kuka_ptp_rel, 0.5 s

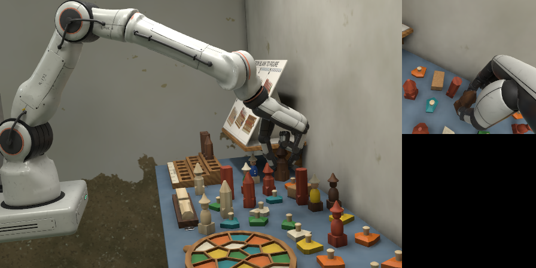R joints 21 29 87 24 44 -51, 741 -137 140, -3 21 -98, 100 -1 -3, 12, tips 21 43 176, 22 89 177, 10 64 89, -14 60 80, -31 59 72. Torso joints 461. Base. Camera 398 -1310 433, 11 98 -17, 99 -12 -8

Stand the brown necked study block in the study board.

PTP_REL {A1 -11.55, A2 -9.21, A3 8.14, A4 -16.49, A5 -3.04, A6 31.68}
GRIP(0.0)
SET_ring({ring_x 0.4, ring_y 1.5, ring_z -0.6})
